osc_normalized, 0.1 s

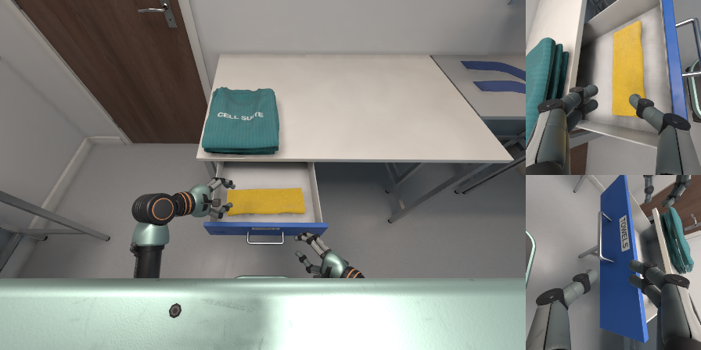R 261 -117 767, 61 63 -48, 63 -1 78, 44, tips 0 -31 146, 12 30 147, -12 30 147. L 403 109 830, 47 -56 -68, -82 1 -57, 44, tips 0 31 146, 12 -29 147, -12 -30 147. Base. Head 0 58. Camera 119 0 1409, 53 0 -85, 0 -100 0

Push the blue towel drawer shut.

[-0.001, 0.003, -0.039, -0.012, -0.023, -0.009, 0.30, 0.000, 0.000, 0.000, 0.000, 0.000, 0.000, 0.000, 0.000, 0.000, 0.000, 0.000, 0.000, 0.000, 0.000, 0.000, 0.31, 0.000, 0.000, 0.000, 0.000, 0.000, 0.000, 0.000, 0.000, 0.000, 0.000, 0.000, 0.000, 0.000, 0.000]
